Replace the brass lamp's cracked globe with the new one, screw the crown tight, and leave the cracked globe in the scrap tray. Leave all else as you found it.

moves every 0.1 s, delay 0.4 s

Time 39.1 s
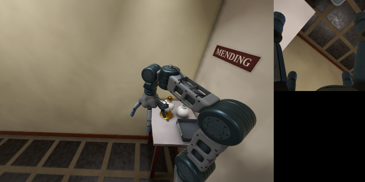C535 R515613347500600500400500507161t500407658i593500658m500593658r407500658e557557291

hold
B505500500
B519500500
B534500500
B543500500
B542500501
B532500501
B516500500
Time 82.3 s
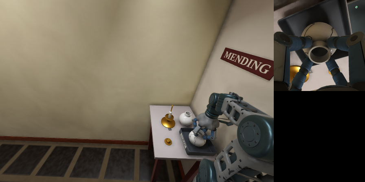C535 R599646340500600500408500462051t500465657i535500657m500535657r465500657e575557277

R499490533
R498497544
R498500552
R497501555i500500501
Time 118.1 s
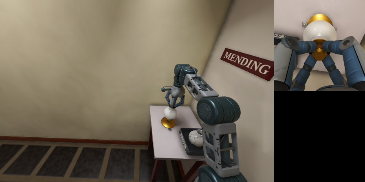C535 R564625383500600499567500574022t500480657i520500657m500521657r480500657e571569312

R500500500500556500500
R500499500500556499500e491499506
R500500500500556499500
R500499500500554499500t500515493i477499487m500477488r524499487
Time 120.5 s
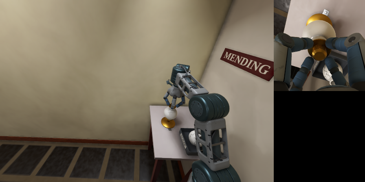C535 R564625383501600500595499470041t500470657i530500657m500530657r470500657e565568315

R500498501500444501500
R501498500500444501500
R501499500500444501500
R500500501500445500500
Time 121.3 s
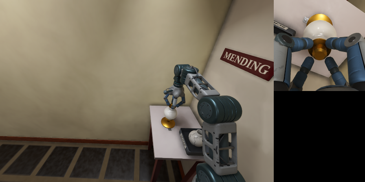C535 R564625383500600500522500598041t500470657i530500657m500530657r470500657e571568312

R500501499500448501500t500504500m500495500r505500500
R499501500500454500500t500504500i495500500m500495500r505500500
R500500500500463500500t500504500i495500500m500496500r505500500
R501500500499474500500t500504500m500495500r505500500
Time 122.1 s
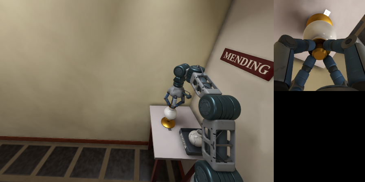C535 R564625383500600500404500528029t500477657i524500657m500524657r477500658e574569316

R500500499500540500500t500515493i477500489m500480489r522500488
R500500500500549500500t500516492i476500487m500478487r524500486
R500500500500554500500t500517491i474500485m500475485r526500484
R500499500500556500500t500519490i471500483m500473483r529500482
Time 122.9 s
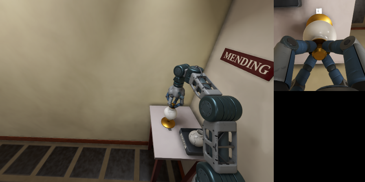C535 R564625383500600500442500582022t500479657i521500657m500520657r480500657e574569314

R499499500500555500500
R499499500500556500500
R499499500500556500500
R499499500501556500500
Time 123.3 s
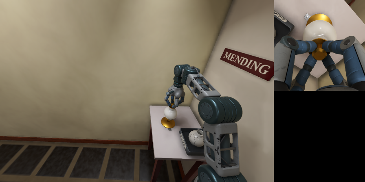C535 R564625383500600500521500598022t500479656i521500657m500520657r481500657e572569312

R499499500501555499500
R499499501500555499500e492496504
R499499501500556500500
R500499501500556500500
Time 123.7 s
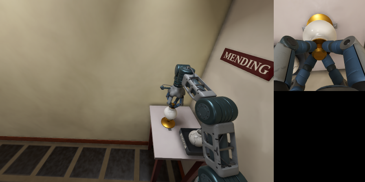C535 R564625383500600499586501551022t500479656i521500657m500520657r480500657e569569313

R499499501500556500500
R500499501500556499500
R500499501500551499500t500510495i484499492m500484492r516499492
R500499501500541499500t500501499i498500499m500498499r502500499
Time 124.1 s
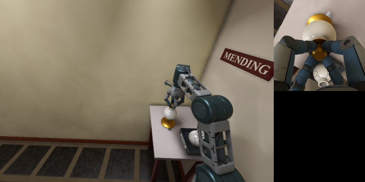C535 R564625383500600500596500472022t500479656i521500657m500520657r480500657e566569315

R500499501500528500500t500498500i502500500m500502500r498500500
R500500501500513500500t500496500i504500500m500504500r496500500
Rt500493501i507500500m500508500r492500500
Rt500493501i507500500m500508500r491500500
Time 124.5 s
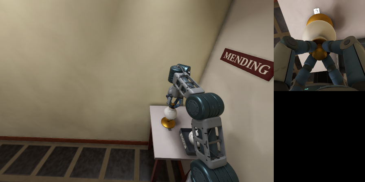C535 R564625383500600500547500412022t500479656i521500657m500520657r480500657e562569319

R500500500i505500500m500506500r494500500
R500500500500498499500
R500500500500488500500
R500500500500475500500
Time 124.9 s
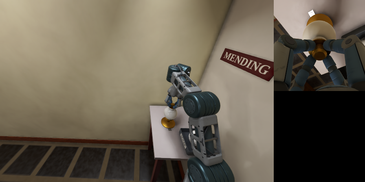C535 R564625383499600500523500403031t500475657i525500657m500525657r476500657e560569320

R501499500500460500500
R500499500500449500500
R500500500500444500500
R501499500500444501500
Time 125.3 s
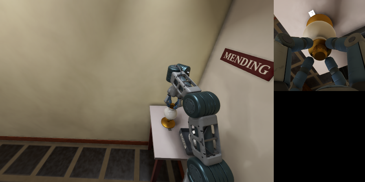C535 R564625383500600500530500405042t500470657i530500657m500530657r470500657e561569320

R500499500500444501500
R500499500500444501500
R501499500501444501500
R501498500501444501500
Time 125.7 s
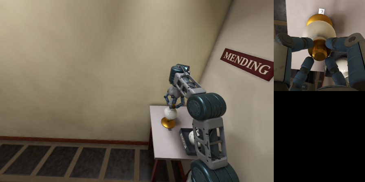C535 R564625383501600500584499445042t500470657i530500657m500530657r470500657e564569317

R501498500500443500500
R500499501500443500500
R499499501500444500500
R501499500500444501500
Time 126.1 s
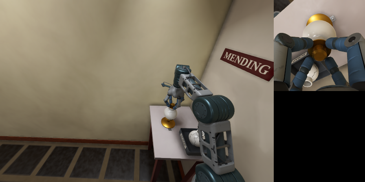C535 R564626383500600500597500525042t500470657i530500657m500530657r470500657e568569313

R501498501500444500500
R500500501500444500500
R500501499500443500500
R499502499500443500500t500505500i496500500m500496500r505500500
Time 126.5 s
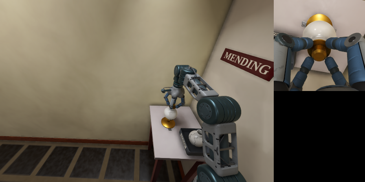C535 R564626383500600500547500589042t500470657i530500657m500530657r470500657e571568311

R500501500499444500500
R500501500499445500500t500505500i496500500m500496500r505500500
R499501500500449500500t500505500i496500500m500495500r505500500
R500500499500456500500t500505500i496500500r505500500
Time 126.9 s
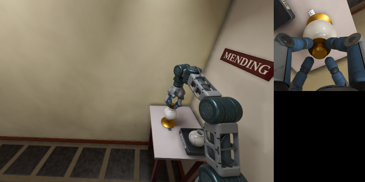C535 R564625383500600500466500594042t500470657i530500657m500530657r470500657e574569313

R500500500500467500500t500505500i496500500m500496500r505500500
R499500500500478500500t500505500i496500500m500495500r505500500
R500500500500495500500t500500499i498500500r500500499
R500501500499510500500t500504498i495500498m500495498r506500497
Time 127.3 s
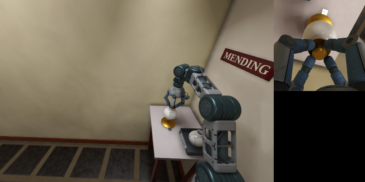C535 R564625383500600500409500541031t500476657i526500657m500526657r475500657e575569315

R499501500499525500500t500513493i482500491m500482490r520500490
R500500500500536500500t500522489i471500483m500471482r531500482
R500500500501546500500t500524486i467500479m500468479r534500478
R500499500501553500500
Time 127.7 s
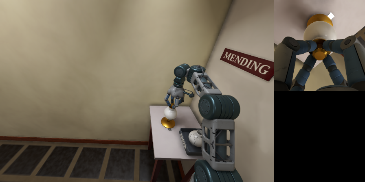C535 R564625383500600501400500509025t500479658i523500658m500523658r478500658e575569317

R500499500500556500500
R500499500500557500500
R499499500500557500500
R499499501501557500500
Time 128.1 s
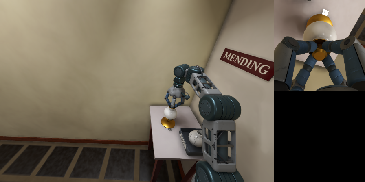C535 R564625383500600500416500555021t500480657i521500657m500521657r480500657e575569315

R500499501500557500500e498505497
R500499501500556500500
R500499501500556500500
R500499501501557500500
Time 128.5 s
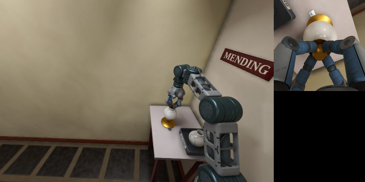C535 R564625383500600500484500599021t500481657i521500657m500521657r481500657e573569313

R500499501501557500500
R500499501500556500500
R500499501500551500500
R500499501500544499500
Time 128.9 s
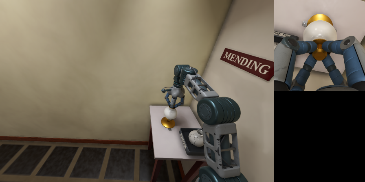C535 R564625383500600499562501578021t500481657i521500657m500520657r480500657e571569312

R500499501501536499500
R500499501501529499500
R501499501500518500500
hold
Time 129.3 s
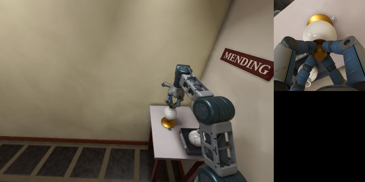C535 R564625383499600499600501509021t500481657i520500657m500521657r480500657e568570314

hold
R500499500501514499500
R500499500501527499500t500526485i463499474m500463474r538499473
R501499501500531500500t500527483i462499472m500462472r539499471
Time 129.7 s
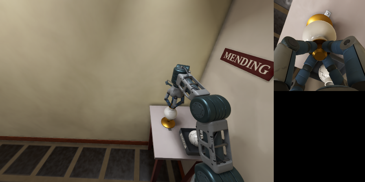C535 R564625383500600500595500469021t500481657i520500657m500521657r480500657e566569315

R501499501500528500500i461499472r539499471
R501499500500518500500i462499472r540499471
Ri462499472m499461472r540499471
Ri462499472r540499471
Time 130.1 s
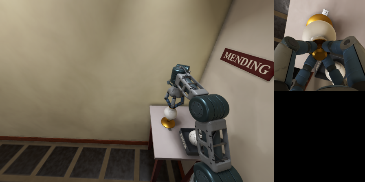C535 R564625383500600500587500451021t500481657i520500657m500521657r480500657e565569316

hold
hold
R500498500t500514493i479499488m500478488r522499488
Rt500501500i501500500m500501500r501500500
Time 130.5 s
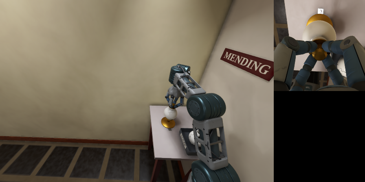C535 R564625383500600500573500431021t500481657i520500657m500521657r480500657e563569317

R500497500t500498500i502500500m500502500r498500500
R501496500t500500499i501500500m500500499r500500499
R501493501t500498499i501500499m500501499r499500499
R500488500t500497499i503500499m500503499r497500499
R500478499500501502500t500482500i516500500m500518500r483500499
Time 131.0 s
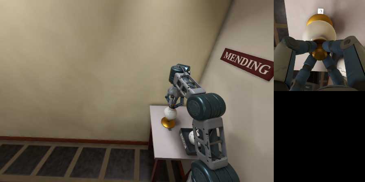C535 R564625383500600500572500431024t500479657i522500657m500522657r479500658e563569317

R499470496501501503500t500480501i518500501m500519501r479500500
R497467488501500502500t500485501i515500501m500515501r484500500
R497469478
R497475471499500498500i504500500
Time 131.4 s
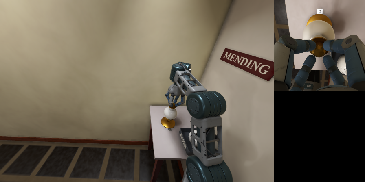C535 R564621383499600500571500430030t500476656i524500656m500525656r475500657e562566317

R496480471499500497500
R496486477
R497491486499500499500
R499496494
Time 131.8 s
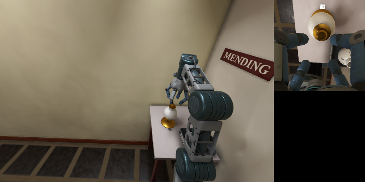C535 R563608377497600501571503429065t500458658i541500657m500542657r457500657e558560309

hold
hold
hold
hold
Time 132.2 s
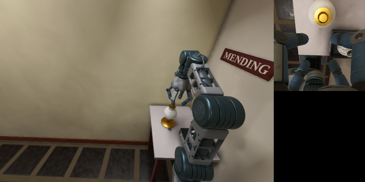C535 R562603369500600500571500429065t500458658i542500657m500542657r457500657e556558300

hold
hold
hold
hold
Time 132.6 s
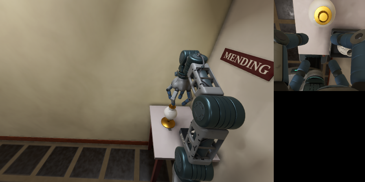C535 R562603368500600500571500429065t500458658i543500657m500542657r457500657e556558299

hold
hold
hold
hold
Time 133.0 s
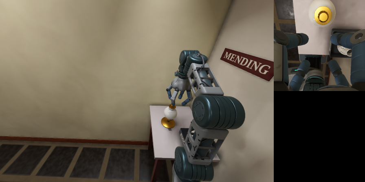C535 R562603368500600500571500429065t500458658i543500657m500542657r457500657e556558299

hold
hold
hold
hold
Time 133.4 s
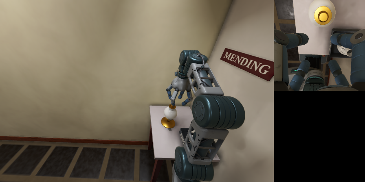C535 R562603368500600500571500429065t500458658i543500657m500542657r457500657e556558299

done
